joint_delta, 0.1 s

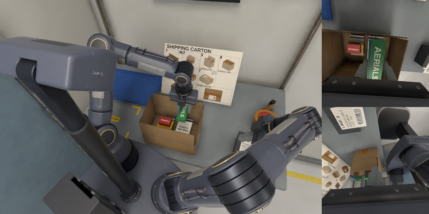R joints 39 2 18 101 11 88 58, 331 -280 1151, -10 57 -82, -98 -17 0, 0. L joints -5 37 47 101 -41 75 87, 375 -2 1074, 0 0 -100, 32 -95 0, 38. Torso joints 570. Base. Camera -87 -313 1832, 43 43 -79, 60 -80 -10

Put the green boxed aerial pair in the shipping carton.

R500500500499500501500500 L506544473545448430535490 B500500500
